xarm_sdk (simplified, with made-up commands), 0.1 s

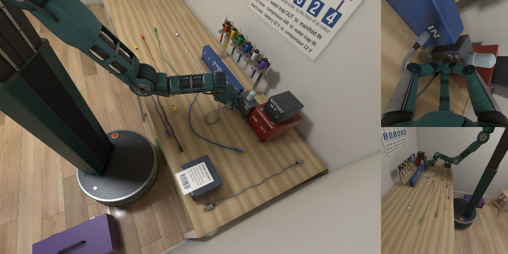R 668 160 813, 74 18 -65, 58 -65 49, 0, tips 0 -10 149, 1 0 145, -10 6 150. Base. Camera 441 -419 1432, 3 55 -84, 99 9 9
arm.set_servo_cartesian([667.8, 160.2, 812.9, 143.0, -35.9, 65.5])
arm.set_gripper_position(0)
arm.move_thumb(0.0, -10.4, 148.7)
arm.move_index(0.5, 0.3, 145.2)
arm.move_middle(-9.6, 5.6, 149.8)
base.move(0.0, 0.0, 0.0)

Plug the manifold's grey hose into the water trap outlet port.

arm.set_servo_cartesian([671.8, 162.2, 813.5, 142.9, -35.9, 65.5])
arm.set_gripper_position(115)
arm.move_thumb(0.0, 11.6, 134.2)
arm.move_index(-20.5, -11.7, 125.7)
arm.move_middle(19.9, -11.4, 123.3)
base.move(0.2, 0.0, 0.0)
